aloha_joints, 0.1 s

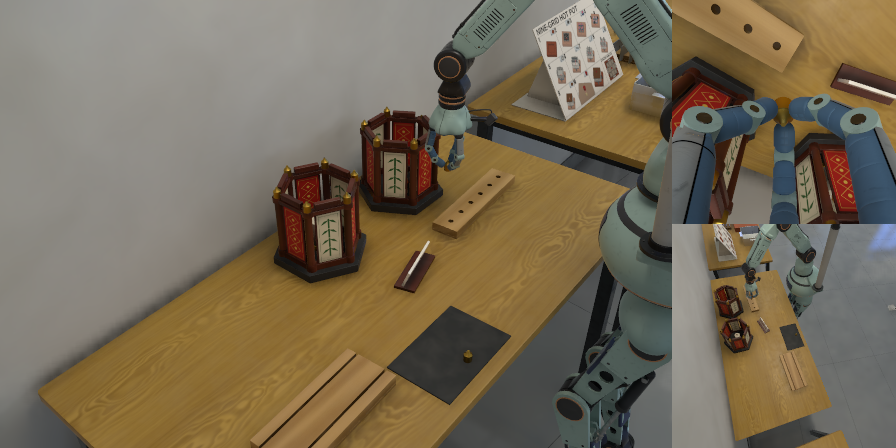R joints -16 31 109 -1 37 -77, 457 132 201, 0 1 -100, -6 100 1, 12, tips 0 -15 145, 12 6 145, -12 7 145. Torso joints 321. Base. Camera -317 1346 1069, 55 -59 -59, -75 -66 -4
[-0.275, 0.537, 1.898, -0.016, 0.640, -1.346, 0.08, 0.000, -0.015, 0.145, 0.012, 0.006, 0.145, -0.012, 0.007, 0.145, 0.321, 0.000, 0.000, 0.000]

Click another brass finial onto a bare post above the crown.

[-0.183, 0.560, 1.789, -0.003, 0.724, -1.423, 0.00, 0.000, -0.005, 0.141, 0.001, -0.001, 0.139, -0.001, 0.001, 0.139, 0.321, 0.000, 0.000, 0.000]
